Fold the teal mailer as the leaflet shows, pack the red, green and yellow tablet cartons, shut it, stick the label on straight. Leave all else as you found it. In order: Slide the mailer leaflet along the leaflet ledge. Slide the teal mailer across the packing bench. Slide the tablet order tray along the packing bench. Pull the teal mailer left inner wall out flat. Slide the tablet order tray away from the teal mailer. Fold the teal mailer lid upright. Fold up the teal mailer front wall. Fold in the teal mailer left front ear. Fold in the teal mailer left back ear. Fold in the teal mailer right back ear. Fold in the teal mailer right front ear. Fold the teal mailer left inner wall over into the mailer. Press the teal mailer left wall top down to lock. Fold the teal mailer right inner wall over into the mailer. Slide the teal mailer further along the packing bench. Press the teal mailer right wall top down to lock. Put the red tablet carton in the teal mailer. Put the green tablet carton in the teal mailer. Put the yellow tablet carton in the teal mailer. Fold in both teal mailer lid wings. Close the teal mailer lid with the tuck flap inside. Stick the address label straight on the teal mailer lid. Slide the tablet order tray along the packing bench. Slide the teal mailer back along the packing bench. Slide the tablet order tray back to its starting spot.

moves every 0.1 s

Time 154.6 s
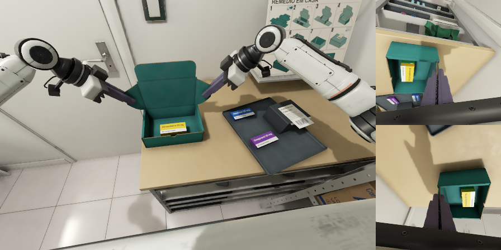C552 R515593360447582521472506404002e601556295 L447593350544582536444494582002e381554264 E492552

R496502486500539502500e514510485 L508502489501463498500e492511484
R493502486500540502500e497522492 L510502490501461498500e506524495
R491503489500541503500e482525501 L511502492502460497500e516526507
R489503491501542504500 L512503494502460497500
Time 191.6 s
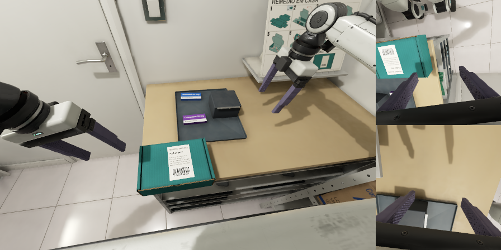C552 R578595354491600499509500400112e615542287 L441590295523597512404524487100e369547244 E492552

hold
R500500500
hold
hold
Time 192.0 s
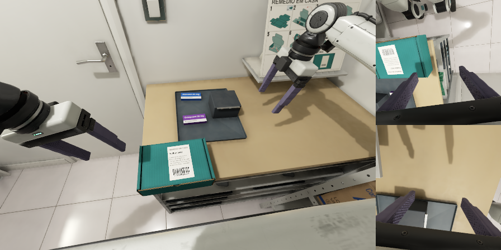C552 R578595354491600499509500400112e615542288 L441590295523597512404524487100e369547244 E492552

hold
hold
hold
hold
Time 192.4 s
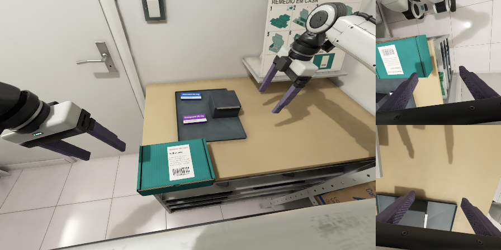C552 R578595354491600499509500400112e615542288 L441590295523597512404524487100e369547244 E492552

done
